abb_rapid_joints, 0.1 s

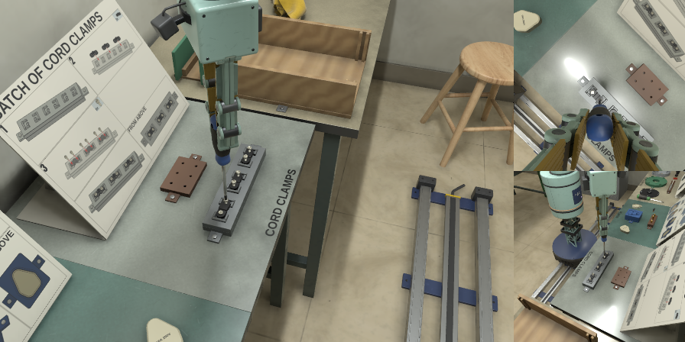R joints 42 38 98 0 44 -79, 622 -529 215, 0 0 -100, 61 -79 0, 32. Torso joints 146. Camera 394 28 726, 21 -67 -71, -96 -29 0
MoveAbsJ [41.7,37.9,97.9,-0.2,44.4,-79.3], vmax, fine, tool0;
g_MoveTo 32.0;
Set_torso [145.5];

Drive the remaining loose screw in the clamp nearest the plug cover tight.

MoveAbsJ [41.7,38.0,98.4,0.0,43.4,-58.8], vmax, fine, tool0;
g_MoveTo 0.0;
